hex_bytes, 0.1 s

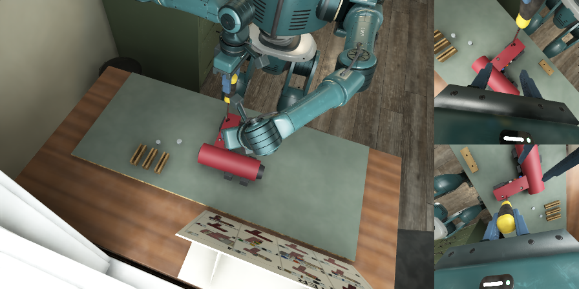R 56 598 567, 0 100 -1, -51 0 -86, 28. L 75 669 457, -17 79 59, 96 0 27, 60. Base. Camera 839, 3 85 53, 100 -3 0

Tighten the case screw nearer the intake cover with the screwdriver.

8028387FB803808622D4A800800800800800800756800800800
